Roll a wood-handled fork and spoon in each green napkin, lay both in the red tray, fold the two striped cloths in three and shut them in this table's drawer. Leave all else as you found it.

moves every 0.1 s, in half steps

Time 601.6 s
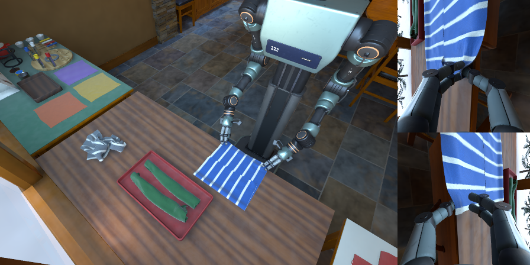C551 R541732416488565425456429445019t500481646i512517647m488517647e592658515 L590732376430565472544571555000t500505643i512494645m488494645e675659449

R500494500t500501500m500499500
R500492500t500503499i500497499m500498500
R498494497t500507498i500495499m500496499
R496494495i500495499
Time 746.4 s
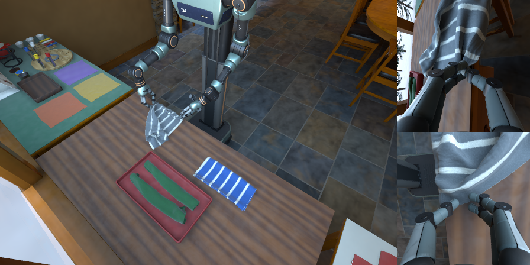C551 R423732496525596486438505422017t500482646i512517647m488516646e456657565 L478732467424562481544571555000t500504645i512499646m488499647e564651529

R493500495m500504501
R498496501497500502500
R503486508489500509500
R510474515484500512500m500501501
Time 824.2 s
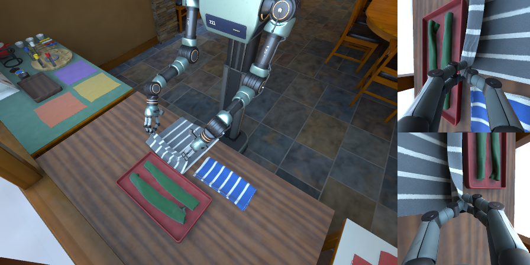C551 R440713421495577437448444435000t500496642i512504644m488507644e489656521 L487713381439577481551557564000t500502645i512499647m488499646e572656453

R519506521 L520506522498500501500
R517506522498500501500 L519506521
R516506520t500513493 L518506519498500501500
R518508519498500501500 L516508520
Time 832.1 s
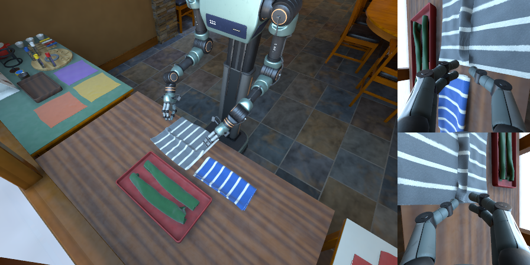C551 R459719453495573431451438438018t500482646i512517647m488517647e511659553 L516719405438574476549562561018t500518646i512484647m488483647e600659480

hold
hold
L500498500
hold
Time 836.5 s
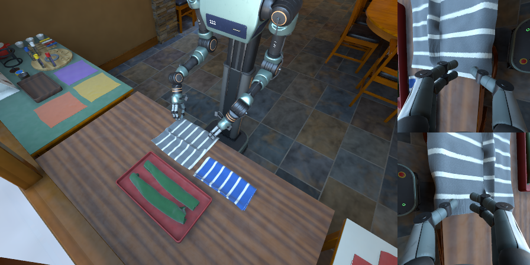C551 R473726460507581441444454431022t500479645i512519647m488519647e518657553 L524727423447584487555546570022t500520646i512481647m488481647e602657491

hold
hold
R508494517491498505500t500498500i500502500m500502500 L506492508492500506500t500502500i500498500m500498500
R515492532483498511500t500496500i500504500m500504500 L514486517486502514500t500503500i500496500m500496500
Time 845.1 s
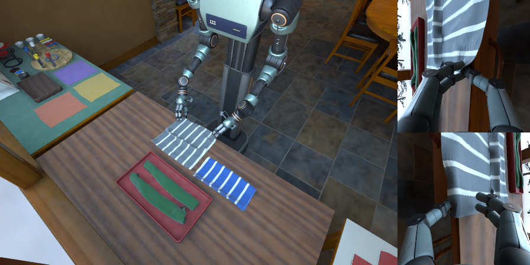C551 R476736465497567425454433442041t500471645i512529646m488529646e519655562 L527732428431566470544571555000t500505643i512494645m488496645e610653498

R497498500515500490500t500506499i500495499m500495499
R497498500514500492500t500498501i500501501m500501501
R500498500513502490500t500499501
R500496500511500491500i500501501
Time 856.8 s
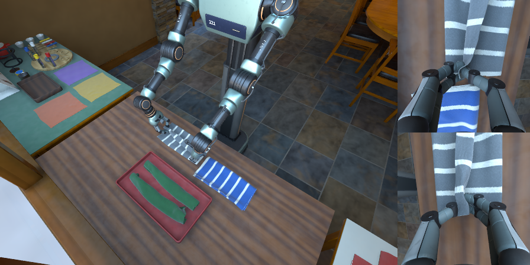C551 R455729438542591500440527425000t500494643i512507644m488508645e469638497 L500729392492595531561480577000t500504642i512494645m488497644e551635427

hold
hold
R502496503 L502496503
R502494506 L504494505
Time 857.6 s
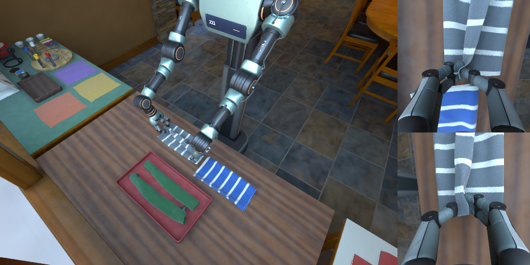C551 R455729438541591500440527425000t500494643i512507644m488508645e470639498 L501729392492595531561480577000t500504642i512494645m488497644e552636428

hold
R501496502497500502500t500503499i500498500m500496499
R501496502492500503500t500498501i500502501m500499500
R502496503491500505500t500493502i500505502m500504501
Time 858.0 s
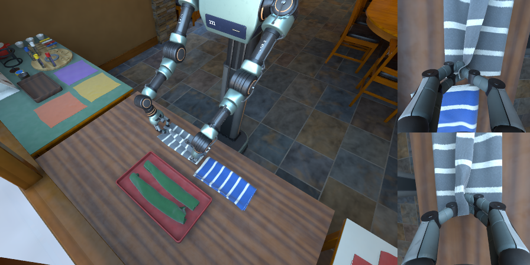C551 R455729438540592497440524424000t500493643i512507645m488508645e471641500 L500729392492595531561480577000t500504642i512494645m488497644e552636428

R501496502489500506500t500490502i500508501m500507501
R500496500489500506500t500490502i500508501m500508501
R500498500491500505500t500494501
R498498497491500505500t500497501i500504501
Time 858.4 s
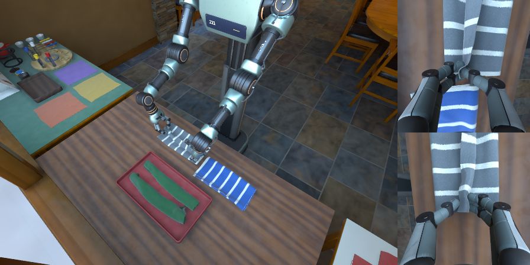C551 R454729438537593491439517423014t500484645i512515646m488515646e475646505 L501729392492595531561480577000t500504642i512494645m488497644e552636428

R495500494489500506500t500497500i500503500m500503500
R493502491489500506500t500498500
R490502487489500506500t500498500i500503500m500503500
R489502483491500507500
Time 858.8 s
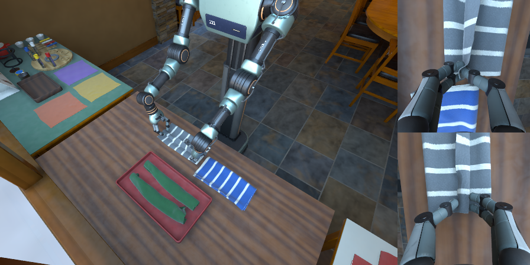C551 R452729435533593484438508422020t500481645i512518646m488518646e476647506 L501729392492595531561480577000t500504642i512494645m488497644e552636428

R489502483491500507500t500499500m500501500 L502496503498500501500t500487493m500510495
R492502483489500506500 L501498502495500504500t500491496i500509496m500506497
R493502485487500506500 L501498502495500507500t500502501i500500499m500497501
R493502485487500506500 L499498498492500509500t500509503i500495501m500492502
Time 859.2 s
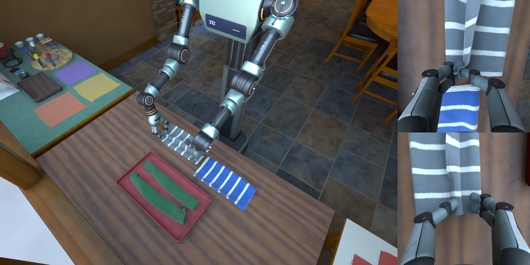C551 R450730431529593477438499421022t500480645i512519646m488519647e476647506 L500729392489595528561484577000t500505643i512492645m488494645e554639430

R493502485488500504500 L498500494492498509500t500511503i500493502m500490502
R495500484488500504500 L495502494492498509500t500513503i500491502m500490501
R495500484488500507500 L494502492492500509500t500506501i500495501m500494500
R494500487489500506500 L495504494490500510500t500503500i500497500m500497500
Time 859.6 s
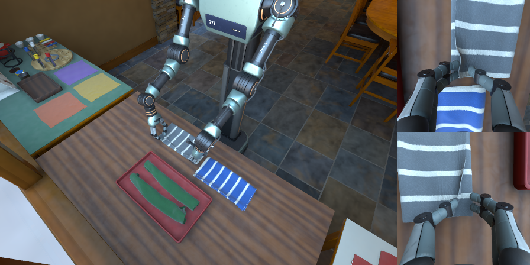C551 R449731427525592469439490422022t500480645i512519646m488519647e476647506 L499730390483596522562493578015t500517646i512485647m488485646e556642433

R496500488491500505500 L494500492492500512500t500501500i500498500m500498500
R496498488491500502500 L493500495492500512500t500501500m500499500
R497498487491500502500 L492500493490500513500t500501500m500498500
R496498488494500502500 L491500495490500513500t500501500m500499500
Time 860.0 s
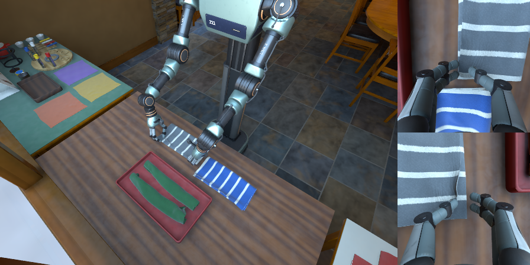C551 R448731424524590464439485422022t500480645i512519646m488519647e475647506 L497730388474595516562504579017t500518646i512483647m488483647e559645436

R496498488492500503500 L491500495492500512500t500502500i500498500m500499500
R496496488492500503500 L489500493490500510500m500499500
R497500492494500502500 L489502493490500510500t500501500i500499500
R498498497496500501500 L493500498493500508500
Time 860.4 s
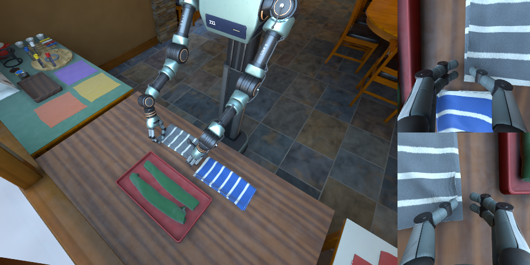C551 R446731421522589460439480423022t500480645i512519646m488519647e474646505 L494731386467594510561513578020t500519646i512482647m488482647e561647438

L498498501
hold
R501498502
hold
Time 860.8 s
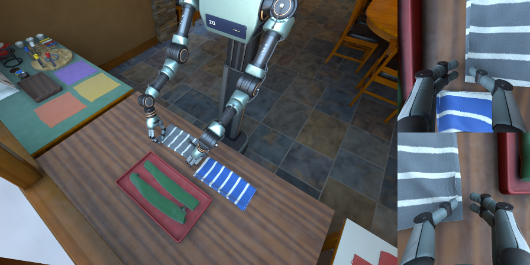C551 R446731421522589459439480423022t500480645i512519646m488519647e474646505 L494731386466594509561514578020t500519646i512482647m488482647e562647438

L501498502
R501496504t500501500i500499500 L501496502
R500486510497500502500t500501500 L501488507497500505500
R498476517492500503500 L503478513490502510500
R502476524491500505500m500499500 L506478521487502513500
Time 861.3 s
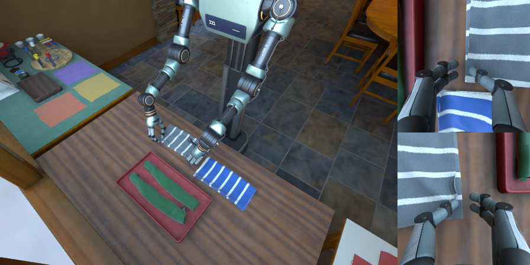C551 R446729423521588458439478424021t500481645i512518646m488519647e477649509 L494729387463593507561518577020t500519646i512482647m488482647e564650442

R507480528491500505500 L510482523487502513500
R517490530491500505500 L518490529489500512500
R525498531491500507500 L526496533490500510500t500499500i500501500m500501500
R530502538489500509500i500499500m500499500 L534500542490500510500
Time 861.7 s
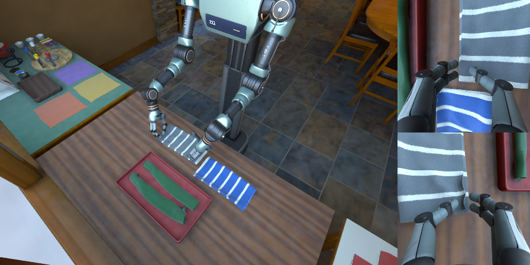C551 R449727428517586452441470425020t500481645i512518646m488518646e484655519 L497727392456590500559529575020t500519646i512482647m488482647e572656453

R534502542487500510500 L537502547489500509500
R532500541487500510500 L536502545487500510500
R526502533489500509500 L527502534489500509500
R515504519 L516504520492500506500
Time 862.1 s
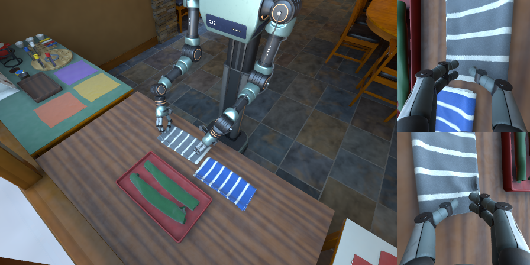C551 R455727436512583445443460428019t500481645i512517646m488517646e494659530 L504727400450586493557539572018t500518646i512483647m488483647e582660465

R506508508 L506508508
R501510502 L501510502
R502512503 L502512503
R502510503498500501500 L504510505
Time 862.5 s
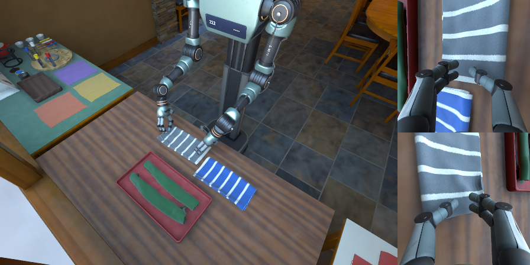C551 R455730437511582444443460428019t500481645i512517646m488517646e495659531 L505730401449586491557541571018t500518646i512483647m488483647e583660466

R504510505 L505510506
R504508505 L504508505
R504504505 L502506503
R504504505 L502502503t500501500
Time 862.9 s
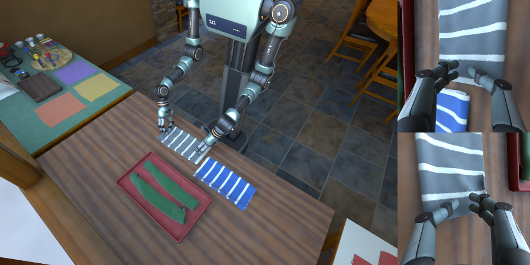C551 R456731437511582444443459429018t500483645i512517646m488517646e495659531 L505731402449586491557541571017t500517645i512483647m488483647e583660467

R504502505 L504502505
R505502506 L505502506t500503501
R506500508 L505500509
R506500508t500496502 L505500509
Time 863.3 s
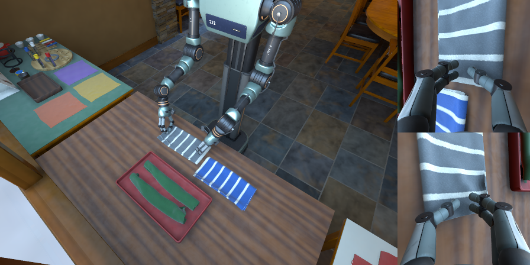C551 R456732438511582444443459429016t500484644i512517646m488517646e496659532 L506732403449586491557541571016t500516645i512483647m488483647e584660468

R506500508 L506500508t500505502
R506500508t500495502 L506500508
R507502509t500495502 L507500509
R507502509t500494502 L507500509t500505501
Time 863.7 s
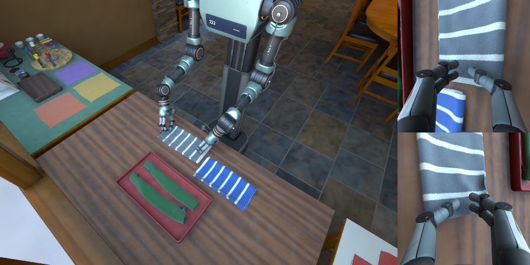C551 R457731439511582444443459429016t500484645i512517646m488517646e497659533 L507731404449586491557541571017t500517645i512483647m488483647e585660469

R509502511 L507502509
R509502511t500493502 L507502509t500506501
R509502511 L507502509
R509502511t500493502 L507502509t500506502
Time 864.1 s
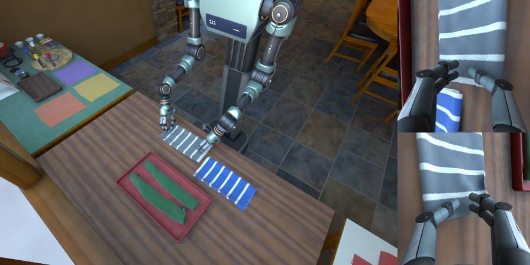C551 R458731441511582444443458429017t500483645i512517646m488517646e498660535 L508731405449586491557541571018t500518645i512483647m488483647e586660470

R509502511t500493502 L509502511
R510502510t500493502 L509502511
R510502510 L507502512
R510502513t500493502 L507502512
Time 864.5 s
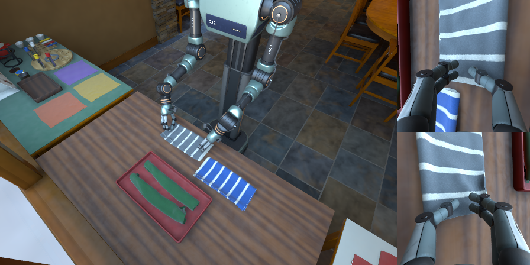C551 R460731443511582444443458429018t500482645i512517646m488517646e499660536 L509731407449586491557541571018t500518645i512483647m488483647e587660472

R510504513t500493502 L510502513
R510504513t500493502 L510502513
R511504514 L510502513
R511504514 L509502511t500505502
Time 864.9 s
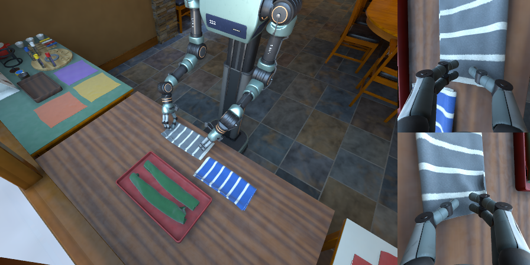C551 R461731445511582444443458429018t500482645i512517646m488517646e501660538 L511731409449586491557541571018t500518645i512483647m488483647e589660474

R513504513t500492502 L509502511
R513504513 L510502513
R511504514 L510502513
R511504514 L510502513
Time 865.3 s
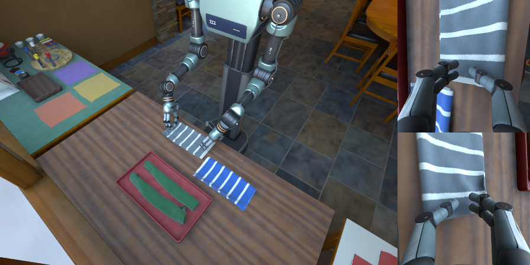C551 R463731447511582444443458429018t500482645i512517646m488517646e503660540 L512731411449586491557541571018t500518645i512483647m488483647e590660475

R512504516 L510502513
R514504514 L510504515
R514504514 L510504515
R512504516 L511502514t500506502
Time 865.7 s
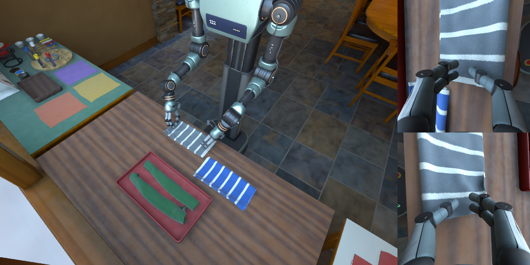C551 R465731449511582444443458429019t500482645i512517646m488517646e505660542 L514731413449586491557541571018t500518645i512483647m488483647e592660478

R512504516 L511502514
R514504517 L511502514
R514504517 L511504514
R514504517 L512504516
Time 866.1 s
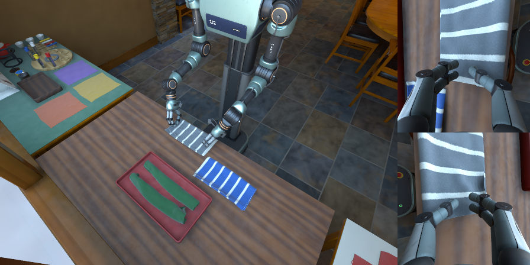C551 R467731452511582444443458429019t500482645i512517646m488517646e507660545 L515731415449586491557541571018t500518646i512483647m488483647e593660480

R514504517 L512504516
R515504516 L512502516
R517504518 L512502516
R515504519 L512504516
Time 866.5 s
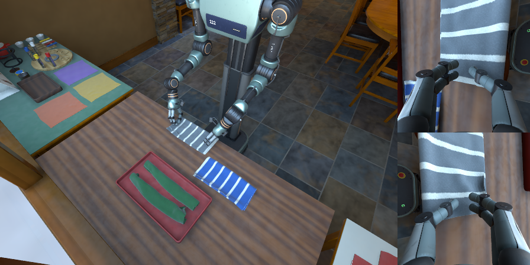C551 R469731454511582444443458429019t500482645i512517646m488517646e510659547 L517731417449586491557541571019t500518646i512483647m488483647e595659482

R515504519 L512504516
R515504519 L514504517
R515504519 L514502517
R515504519 L514502517
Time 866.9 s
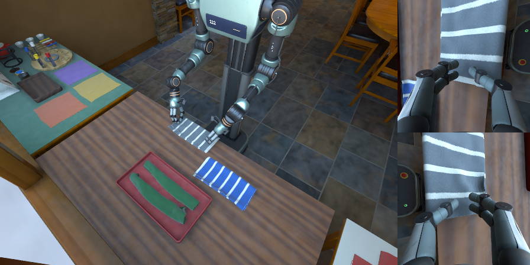C551 R472731458511582444443458429019t500482645i512517646m488517646e512659550 L520731420449586491557541571018t500518646i512483647m488483647e597659485

R515504519 L512504516t500507501
L507504512
R506504508
hold
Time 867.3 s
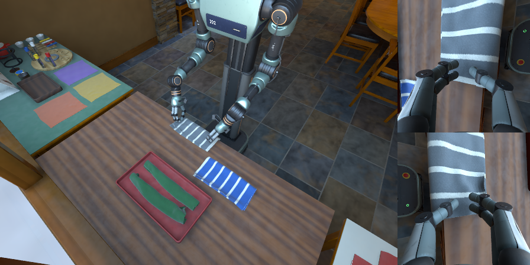C551 R473731460511582444443458429019t500481645i512517646m488517646e514658552 L521731422449585491556541571019t500519645i512483647m488483647e598658487

hold
L502502503t500505502
hold
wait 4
R502494503i500501500m500501500 L504492505i500499500m500499500
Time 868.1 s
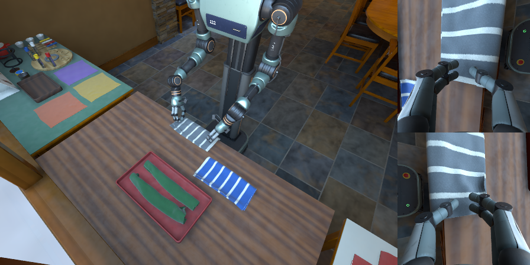C551 R473731460511582444443458429019t500481645i512517646m488517646e514658552 L521731422449586491557541571020t500519646i512483647m488483647e598658487

R504482505t500490501i500503500m500503500 L505480506t500508501i500497500m500497500
R507474505494500505500t500491501 L505474506495500504500
R505472503487500510500i500504500m500504500 L505472506490500510500t500502499i500496500m500496500
R507474505486498511500t500501499i500504500m500504500 L508474507486502514500t500499499i500496500m500496500
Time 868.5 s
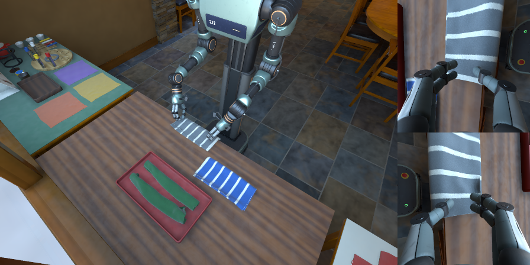C551 R474727460508580441445454430031t500472647i512520646m488520646e517657554 L522727423447584489555545570029t500526646i512480647m488480647e601657490

R505474503485498510500t500501499i500505500m500505500 L509474505484502512500t500500499i500495500m500495500
R506476501483500511500m500504500 L508476507484502512500i500496500m500496500
R506480501486500511500t500500499 L508480507487500513500m500497500
R503486500491500507500 L505486503492500509500
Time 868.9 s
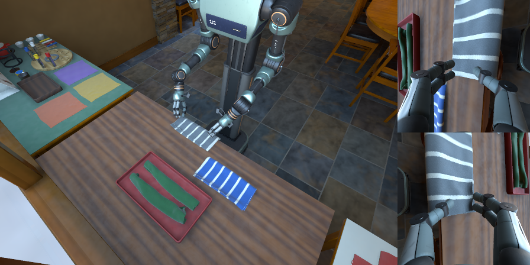C551 R475722461503574433449443435035t500473646i512525646m488525647e522655558 L523722424439577481552557564034t500526646i512475647m488475647e606655495

hold
hold
hold
hold
